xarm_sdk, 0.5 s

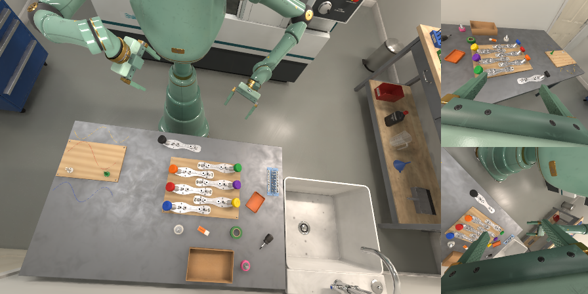R 396 -69 524, -22 46 -86, -84 36 41, 110. L 370 298 288, 70 -46 -54, -52 -85 5, 110. Base. Camera 887 110 1151, -35 12 -93, -3 99 14
right.set_servo_cartesian([395.6, -69.3, 523.9, 154.6, 17.6, -121.3])
right.set_gripper_position(850)
left.set_servo_cartesian([369.7, 297.6, 287.9, 175.1, -57.2, -27.5])
left.set_gripper_position(850)
base.move(0.0, 0.0, 0.0)

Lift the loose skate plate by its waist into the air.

right.set_servo_cartesian([432.0, -123.1, 542.3, 173.0, 6.9, -129.2])
left.set_servo_cartesian([369.5, 297.5, 288.1, 175.1, -57.2, -27.5])
base.move(0.3, 0.2, 0.0)
